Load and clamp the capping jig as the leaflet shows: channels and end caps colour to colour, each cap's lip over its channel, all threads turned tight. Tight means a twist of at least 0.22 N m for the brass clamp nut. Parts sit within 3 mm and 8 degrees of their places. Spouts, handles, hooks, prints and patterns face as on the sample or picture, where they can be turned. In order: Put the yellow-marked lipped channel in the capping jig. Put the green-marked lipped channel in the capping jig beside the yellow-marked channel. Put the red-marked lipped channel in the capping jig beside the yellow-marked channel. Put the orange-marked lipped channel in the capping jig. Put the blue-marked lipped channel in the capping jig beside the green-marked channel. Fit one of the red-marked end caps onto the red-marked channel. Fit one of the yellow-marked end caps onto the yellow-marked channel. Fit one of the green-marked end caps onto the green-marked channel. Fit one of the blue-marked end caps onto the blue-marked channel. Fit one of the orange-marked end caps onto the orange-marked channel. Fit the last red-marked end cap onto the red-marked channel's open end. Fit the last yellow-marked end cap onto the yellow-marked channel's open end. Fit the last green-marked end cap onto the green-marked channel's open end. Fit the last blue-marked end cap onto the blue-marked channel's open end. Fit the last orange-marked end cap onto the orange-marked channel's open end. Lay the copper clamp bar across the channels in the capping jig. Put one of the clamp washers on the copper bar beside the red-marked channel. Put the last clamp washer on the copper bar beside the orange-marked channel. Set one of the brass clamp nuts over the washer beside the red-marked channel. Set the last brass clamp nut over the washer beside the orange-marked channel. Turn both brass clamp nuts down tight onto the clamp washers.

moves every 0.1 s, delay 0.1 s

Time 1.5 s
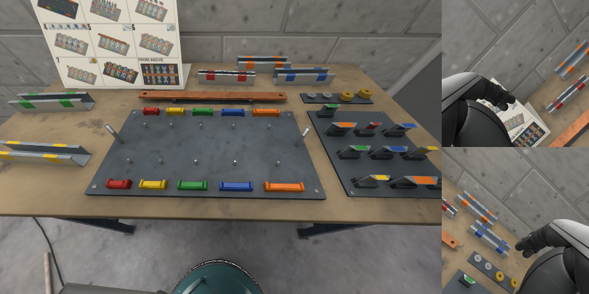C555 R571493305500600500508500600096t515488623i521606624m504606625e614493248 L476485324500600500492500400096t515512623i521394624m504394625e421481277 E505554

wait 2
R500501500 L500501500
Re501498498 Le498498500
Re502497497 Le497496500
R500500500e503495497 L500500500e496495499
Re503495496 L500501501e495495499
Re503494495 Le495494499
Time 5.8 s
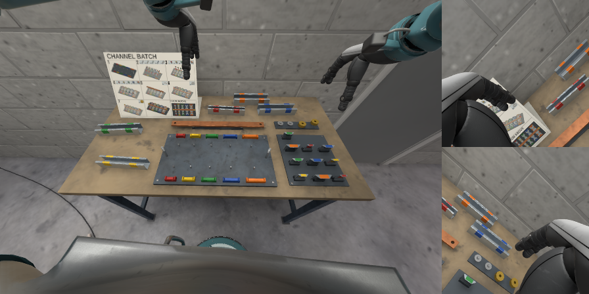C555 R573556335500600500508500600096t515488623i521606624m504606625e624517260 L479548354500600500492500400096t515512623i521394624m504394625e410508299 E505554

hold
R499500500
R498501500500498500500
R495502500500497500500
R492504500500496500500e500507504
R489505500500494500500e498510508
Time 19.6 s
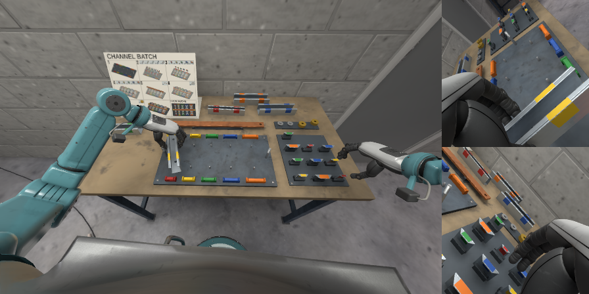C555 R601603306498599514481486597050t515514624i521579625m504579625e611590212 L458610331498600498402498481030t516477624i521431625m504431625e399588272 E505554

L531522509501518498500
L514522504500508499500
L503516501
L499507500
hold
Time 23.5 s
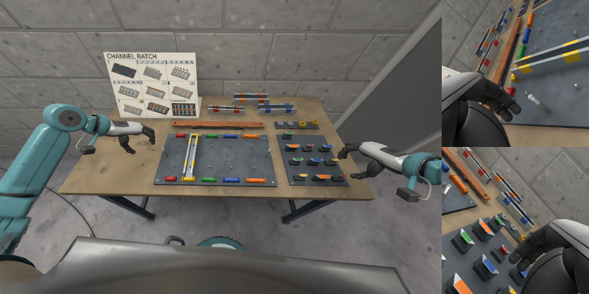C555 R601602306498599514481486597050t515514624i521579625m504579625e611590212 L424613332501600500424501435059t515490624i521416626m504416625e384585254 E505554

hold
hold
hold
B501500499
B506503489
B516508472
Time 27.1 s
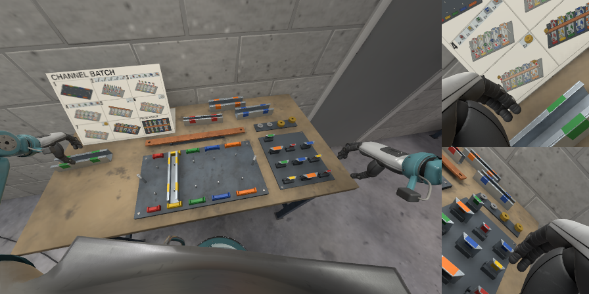C555 R601602306498599514481486597050t515514624i521579625m504579625e611590212 L355621328501600500526500403059t515490624i521416626m504416625e381584237 E505554

hold
L500506500t500495500i500505500m500505500
L499516500
L499522500t500495500m500505500
L500520500t500496500i500505500m500505500
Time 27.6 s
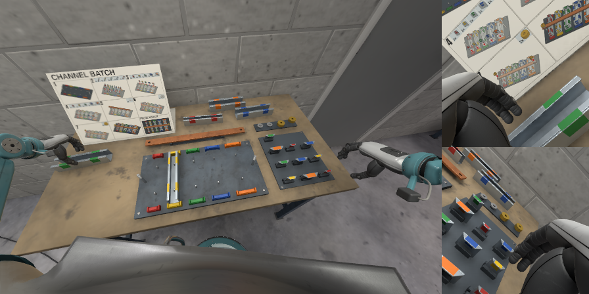C555 R601602306498599514481486597050t515514624i521579625m504579625e611590212 L355625328500600500526500403051t515487625i521420626m504420626e381585237 E505554

L500514500t500496500i500505500m500505500
Lt500496500i500505500m500505500
Lt500496500i500506500m500505500
Lt500496500i500506500m500505500
Li500503499m500502499
Lt500488498i499507498m500504498
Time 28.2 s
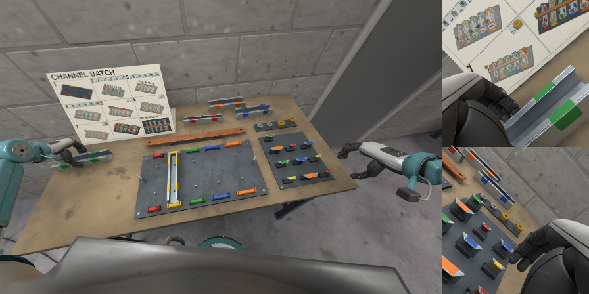C555 R601602306498599514481486597050t515514624i521579625m504579625e611590212 L355630328500600500526500403041t515483625i521427626m504426626e383587237 E505554

Lt501479495i499513497m500506498
Lt502476494i499515497m500508498
Lt502476494i500516496m500510498
Li500517496
hold
Li499516496
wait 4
L500499499
hold
hold
hold
L502486500500501501500
L507473501500502500500
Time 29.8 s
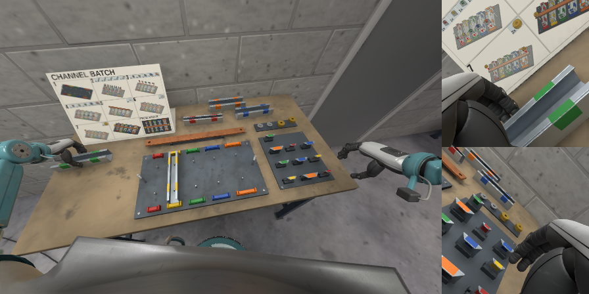C555 R601602306498599514481486597050t515514624i521579625m504579625e611590212 L355630328500600500526500403038t516481624i521428625m504427626e383587237 E505554

L523468503501507500500
L543474503501512500500
L557481503502516500500
L564486503502518499500
L567491502501519498500
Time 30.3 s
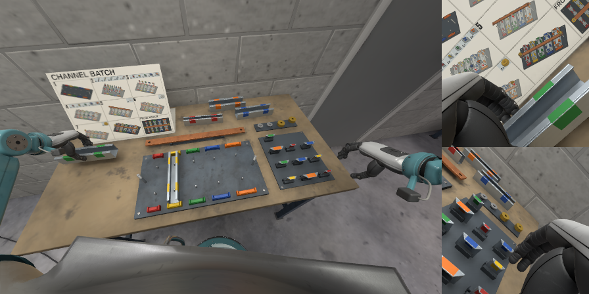C555 R601602306498599514481486597050t515514624i521579625m504579625e611590212 L371618329500600502511502401038t516481624i521428625m504427626e382586235 E505554

L567492501501520499500
L566492498501523499500
L566493495501525499500
L566494493500526499500e503503513
L566495491500528499500e505503517
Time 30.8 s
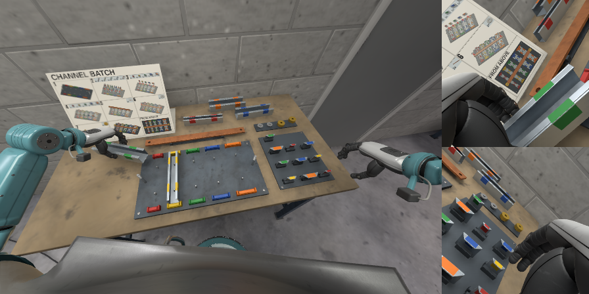C555 R601602306498599514481486597050t515514624i521579625m504579625e611590212 L405615329502600503472504404038t516481624i521428625m504427626e383587237 E505554

L566495488499529500500
L566496486499530500500
L565498484499531500500
L565498484499532500500e517509531
L565498483499532501500
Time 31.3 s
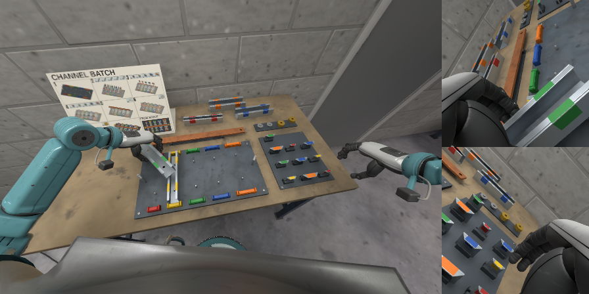C555 R601603306498599514481486597050t515514624i521579625m504579625e611590212 L440614322502600501428502431038t516481624i521428625m504427626e386589248 E505554

L565498483500532501500t500476494m501509497
L559502484500529501500
L549506487500525500500
L530513492500515500500
L512517497500506499500
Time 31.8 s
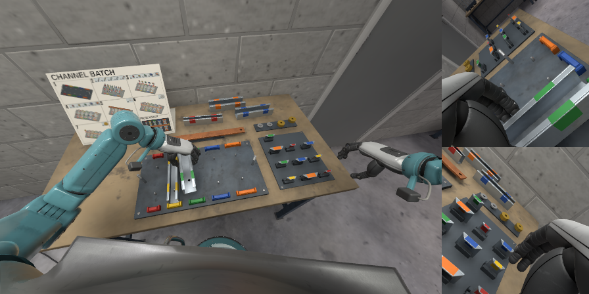C555 R601602306498599514481486597050t515514624i521579625m504579625e611590212 L470615314499600500403499477038t515481624i521428625m504427626e400593265 E505554

L502512499
hold
hold
hold
L500505500501498500500
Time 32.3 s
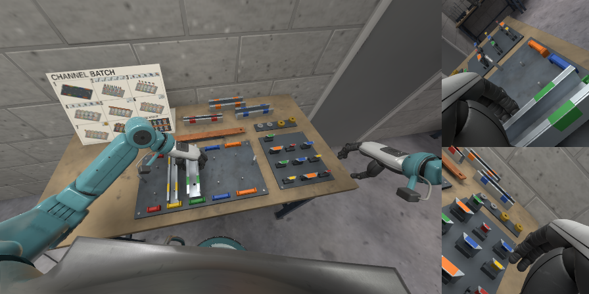C555 R601602306498599514481486597050t515514624i521579625m504579625e611590212 L474620313500600500402500482038t515481624i521428625m504427626e402595264 E505554

L500512500
L500515499501498500500
L500512499t502476494
L500507499
hold
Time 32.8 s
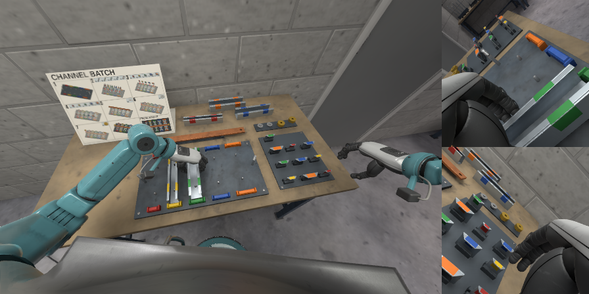C555 R601602306498599514481486597050t515514624i521579625m504579625e611590212 L474626313500600501402501480038t515481624i521428625m504427626e402596261 E505554

hold
hold
L500500500t501488498i500508499m500505499
L500500500500501500500t500501500i500501500m500501500
L500499500i500499500m500499500
Lt500501500i500498500m500498500
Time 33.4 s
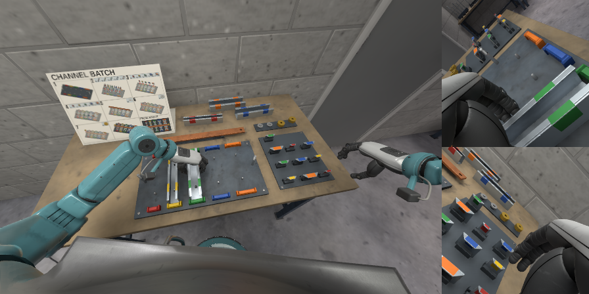C555 R601602306498599514481486597050t515514624i521579625m504579625e611590212 L474627313500600501402501480040t515482625i521427626m504427626e402597261 E505554

Lt500501500i500498500m500498500
Lt500502500i500497500m500497500
Lt500504500i500495500m500495500
Lt500503500i500496500
Lt500501500m500498499
L500493503499499500500t500497500i500502500m500503499e504501503
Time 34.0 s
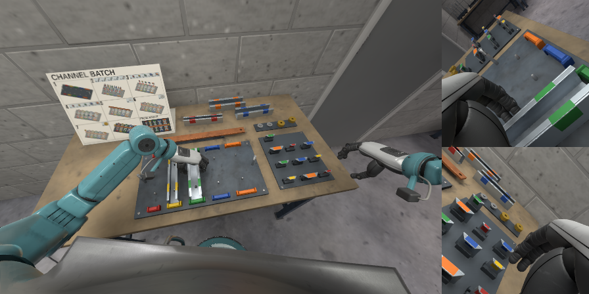C555 R601603306498599514481486597050t515514624i521579625m504579625e611590212 L474626313500600501402501481050t515486625i521421626m504421626e402596261 E505554

L499481509498497499500
L495475524495491497500
L490479545491483494500
L488486560487477491500
L487489567487474489500
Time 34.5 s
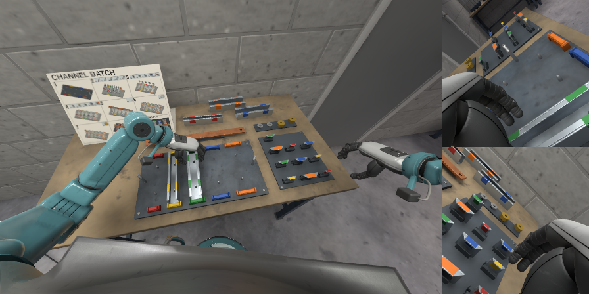C555 R601602306498599514481486597050t515514624i521579625m504579625e611590213 L472618323505600494405503468045t515483625i521423626m504424625e404595268 E505554

L487490569488472488500
L490492569489469488500
L495495567490465488500
L501498563491462489500
L506501558492460490500
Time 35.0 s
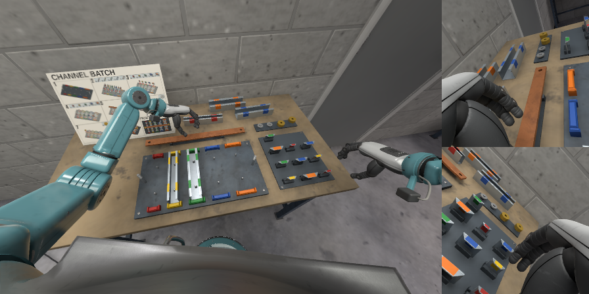C555 R601603306498599514481486597050t515514624i521579625m504579625e611590212 L468613358533593482436508424045t515483625i521423626m504424625e415589283 E505554

L511503552493459491500
L514506546494461492500
L515510540495464493500
L512515530498472495500e518498506
L507520515500485497500e504498502
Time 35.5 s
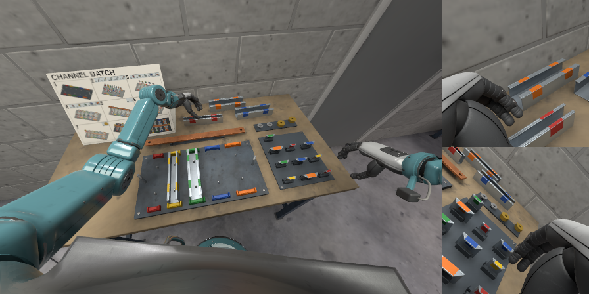C555 R601603306498599514481486597050t515514624i521579625m504579625e611590212 L474615384555583500499500400045t515483625i521423626m504424625e430587290 E505554

L501518505501494499500e497500500
L499510500
hold
L500500500
hold
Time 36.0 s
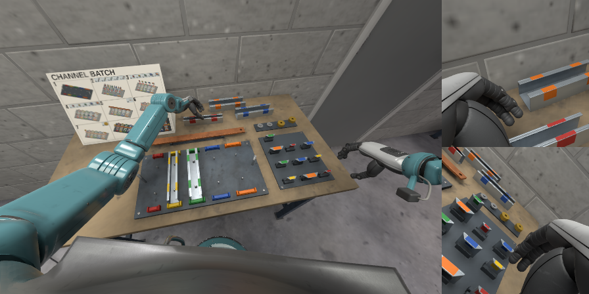C555 R601602306498599514481486597050t515514624i521579625m504579625e611590212 L475621388557582508514500401045t515483625i521423626m504424625e430586291 E505554

L500502500t500497500i500503500m500503500
L500510500t500495500i500506500m500505500
L500519500
L500521500t500495500i500506500m500505500
L500517500t500495500i500506500m500505500
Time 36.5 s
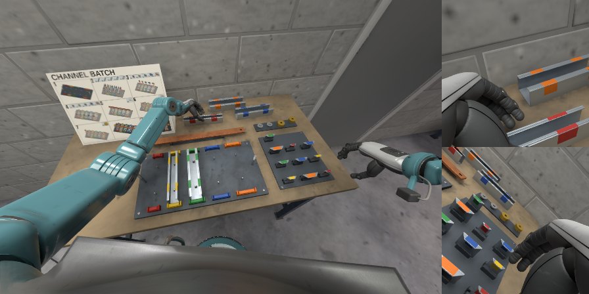C555 R601602306498599514481486597050t515514624i521579625m504579625e611590212 L475626388557582508513500401036t515479625i521429626m504428625e431587291 E505554

L500510500t500495500i500506500m500505500
Lt500495500i500506500m500505500
Lt500495500i500504500m500505500
Lt500499499i500501499m500502500
Lt501491498i499507498m500502499
Lt502482495i499513496m500505498
Lt502475492i499517495m500507497
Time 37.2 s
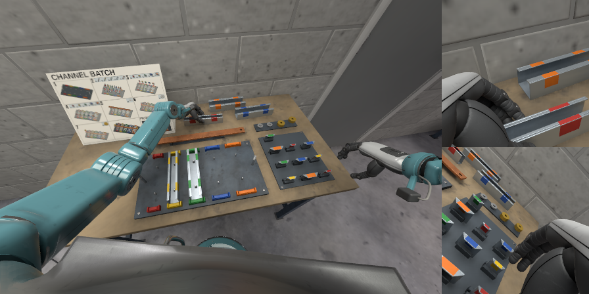C555 R601602306498599514481486597050t515514624i521579625m504579625e611590212 L475630389557582508514500401024t515474624i521435625m504434625e432587290 E505554

hold
Li499517494m500508497
L500500500
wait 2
L499487496500502500500
L498474489500505501500
L496468473501514501500
L494473454501524502500
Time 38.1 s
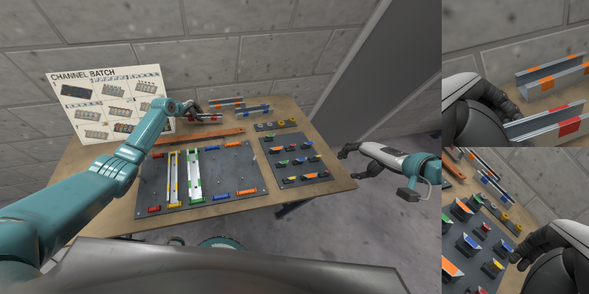C555 R601602306498599514481486597050t515514624i521579625m504579625e611590212 L475623385556582505508500400022t514472624i520435625m504435625e430588289 E505554

L492478441502530502500
L491480437503532502500
L489482436502533501500
L486483437502534501500
L480485438501534500500
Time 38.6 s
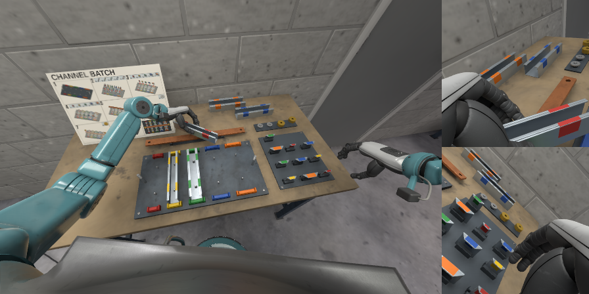C555 R601602306498599514481486597050t515514624i521579625m504579625e611590212 L470614354549585480456504410022t514472624i520435625m504435625e411591278 E505554

L474488440499534499500
L467491444498534499500
L461493448497533499500
L455495452496532500500
L453499456495530500500
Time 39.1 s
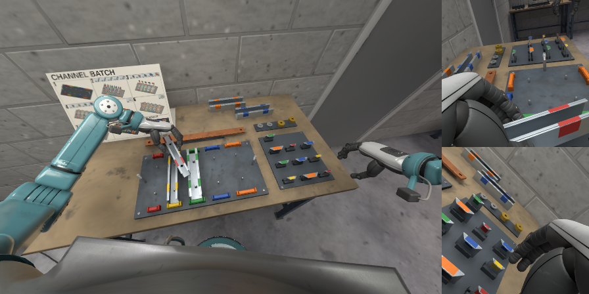C555 R601602306498599514481486597050t515514624i521579625m504579625e611590212 L454609323529585455414503450022t514472624i520435625m504435625e396587270 E505554

L458509464495525500500
L468519473496519501500e489492494
L482524485497511501500e493494497
L493523495e498498500
L499514500e501501501
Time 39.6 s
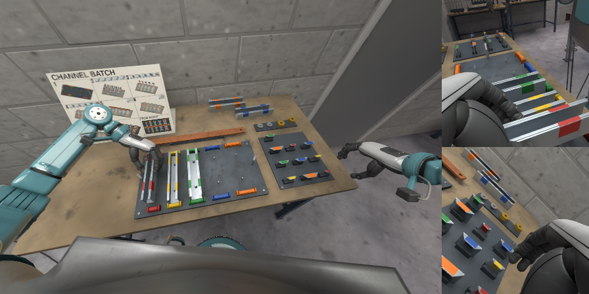C555 R601603306498599514481486597050t515514624i521579625m504579625e611590212 L437617308511582443402500481022t514472624i520435625m504435625e388582266 E505554

L500504500500500500500e501501501
L500499500e500500501
Le500499501
hold
L500502500
L501506500499499501500
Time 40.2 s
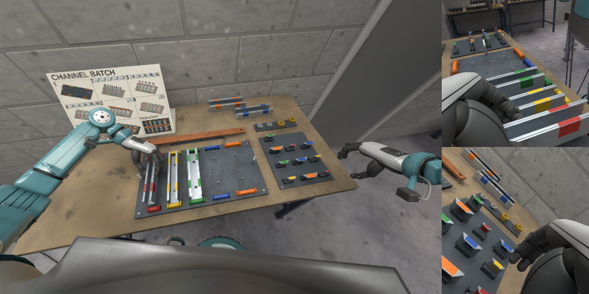C555 R601603306498599514481486597050t515514624i521579625m504579625e611590212 L437620308511582443402500481022t514472624i520435625m504435625e388582266 E505554

L501509500498499501500
L501510500
L500510500499499500500
L500509500
L500506500500500500500
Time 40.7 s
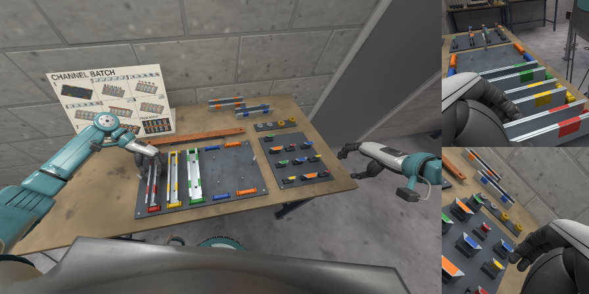C555 R601603306498599514481486597050t515514624i521579625m504579625e611590212 L437625308511581442402499480022t514472624i520435625m504435625e390584266 E505554

L500503501
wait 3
L500499500t502488497i500508498m500504499
Lt500499500i500501500m500501500
L500499500500501499500t500501500i500499500m500499500
Lt500501500i500498500m500498500
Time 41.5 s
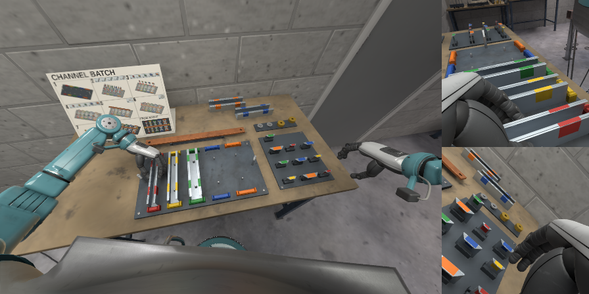C555 R601603306498599514481486597050t515514624i521579625m504579625e611590212 L437627308511581442402499480024t514473624i520435626m504434625e390585266 E505554

Lt500501500i500498500m500498500
Lt500502500i500497500m500497500
Lt501504500i500496500m500496500
hold
Lt501502500
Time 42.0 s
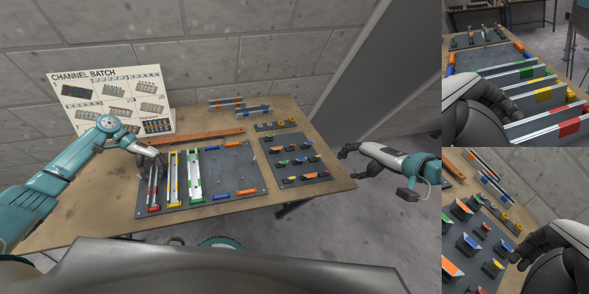C555 R601603306498599514481486597050t515514624i521579625m504579625e611590212 L437626308511580442402500481032t514477625i520430626m504430625e390585266 E505554

Lt501500500i501499500
R502493501500501500500t500495500i500505500m500506500 L500493500t501503500i501496500m501495500
R506482502500502499500t500489500i500511500m500511500 L500481500t501507500i500492500m501489500
R517478505501505496500 L497469501503497500500i500492500m501491500
R531485510501510493500 L492462503506492500500m500495500
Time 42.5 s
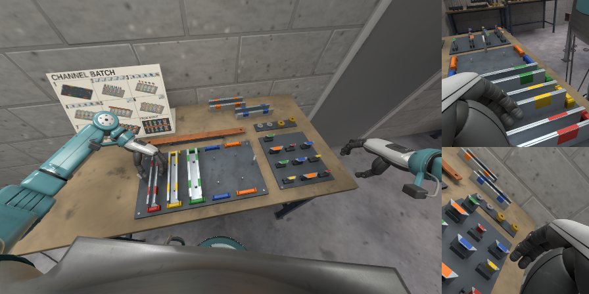C555 R602598307499599514483486598063t515508624i521586625m504586625e612589214 L437621308511581442402500480044t515482625i521424626m504422625e389584266 E505554

R535493512501512492500 L484463506512485501500
R528497510500510493500 L475470510518477503500m500501500
R518499506500506495500 L470477511521471504500m500501500
L471481511521469506500
R502500501 L473483511519468508500e483483450
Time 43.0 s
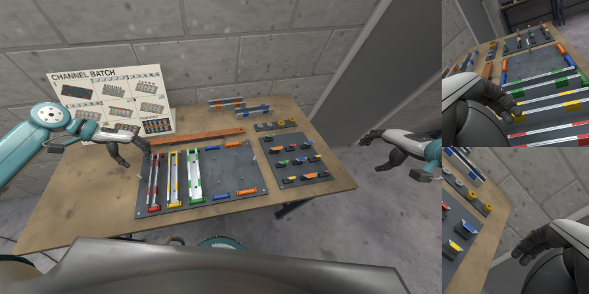C555 R616595311512598514497486599071t515504624i521590625m504590625e617585218 L426606314523594474416505446050t515485625i521421626m504420625e375573251 E505554

L475486511517466510500e496500455
L475489510514465510500
L477491508511467510500
L482496507508474509500
L490505505504484506500
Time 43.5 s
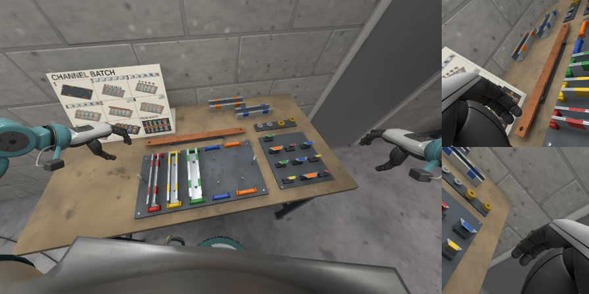C555 R617595311512598514497486599071t515504624i521590625m504590625e617585218 L414600320510599510457513410050t515485625i521421626m504421625e372571230 E505554

L495510503502492503500
L498508501
hold
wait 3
B500500501
B500502508
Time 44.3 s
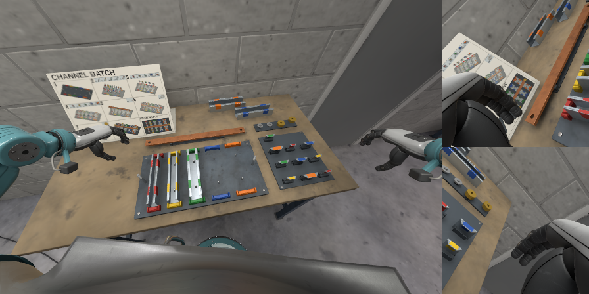C555 R617595311512598514497486599071t515504624i521590625m504590625e617585218 L411603321505599513467514407050t515485625i521421626m504421625e374574228 E505554

B499507522
B498513538
B498518552
B498521562
L500500500 B497522567
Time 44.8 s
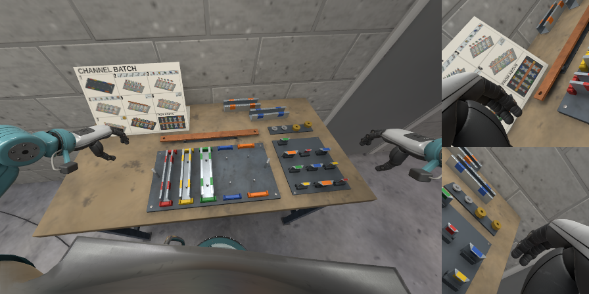C555 R616595311512598514497486599071t515504624i521590625m504590625e617585218 L411603321505599513467514407050t515485625i521421626m504421625e374574228 E505554

B497522568
B497521564
B498518555
B498514542
B499509527
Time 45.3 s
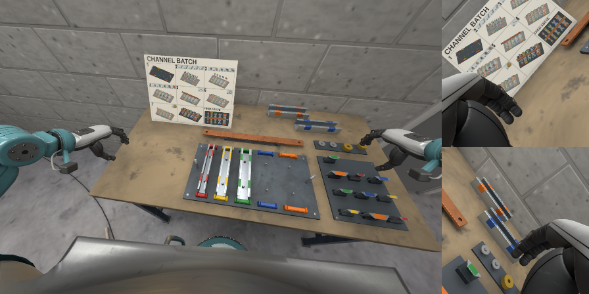C555 R617595311512598514497487599071t515504624i521590625m504590625e617585218 L411603321505599513467514407050t515485625i521421626m504421625e374574227 E505554

B500504513
B501503511
B502506522
B504512539
B505517553
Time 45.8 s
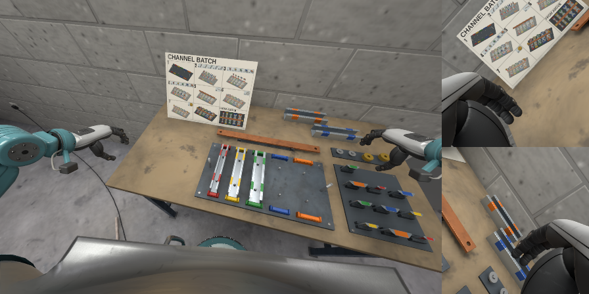C555 R616595311512598514497486599071t515504624i521590625m504590625e616585218 L411602321504599513467514407050t515485625i521421626m504421625e373574228 E505554

B506521562
B506522567
B506522567
B505521563
B504517553
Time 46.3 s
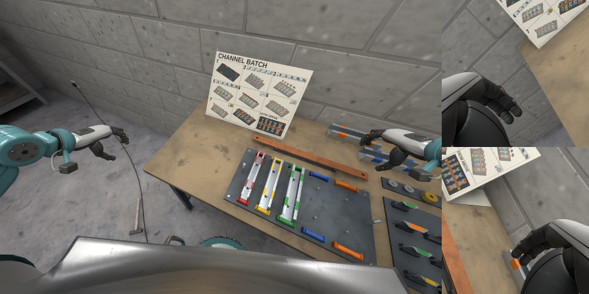C555 R617595311512598514497486599071t515504624i521590625m504590625e617585218 L411603321505599513467514407050t515486625i521421626m504421625e374574227 E505554

B503513540
B502508524
hold
hold
hold
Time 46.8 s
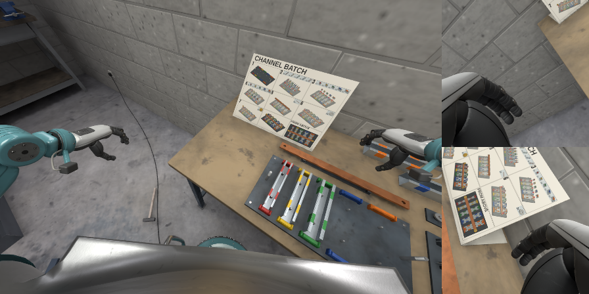C555 R617595311513598514497486599071t515504624i521590625m504590625e617585218 L412603321505599513467514407050t515486625i521421626m504421625e374574227 E505554

hold
hold
hold
hold
E496500
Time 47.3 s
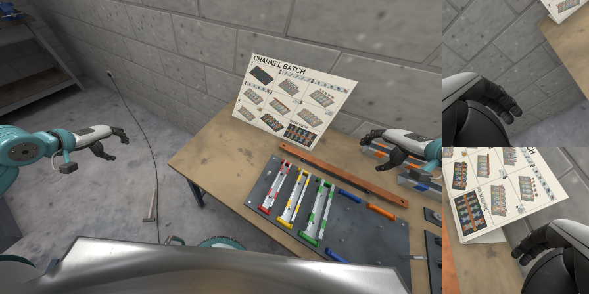C555 R617595311512598514497486599071t515504624i521590625m504590625e617585218 L411603321505599513467514407050t515486625i521421626m504421625e374574228 E505554

E477501
E450502
E429503
E428504
E449503
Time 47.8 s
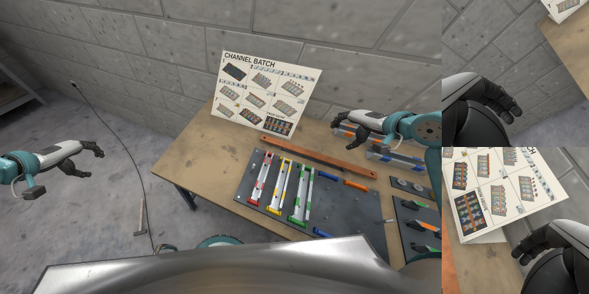C555 R597595334509598516476486596071t515504624i521590625m504590625e617585243 L394602301502599514487514402050t515486625i521421626m504421625e377574202 E493555

hold
hold
hold
hold
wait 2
R510503508501504497500
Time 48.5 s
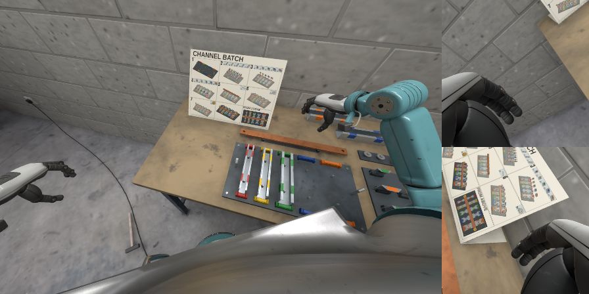C556 R583595346507598517464486592071t515504624i521590625m504590625e614585258 L386602287500599514500514401050t515486625i521421626m504421625e382574186 E485555

R522507518502509494500
R534512528503513492500
R541514535503516490500
R545516538503518488500
R546517539502519487500
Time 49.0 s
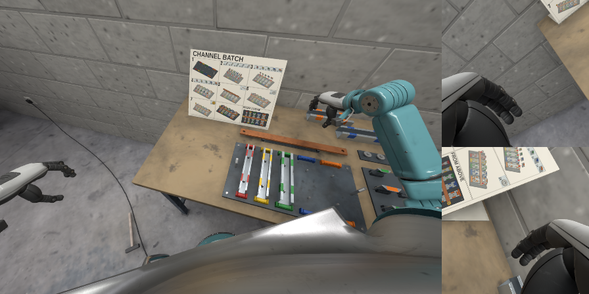C556 R596599357520596518478486597071t515504624i521590625m504590625e614584263 L386602287500599514500514401050t515486625i521421626m504421625e382574186 E485555

R547519540501519487500
R547520540501518486500
R546521540501518486500
R545522539500518487500
R541523536499516489500
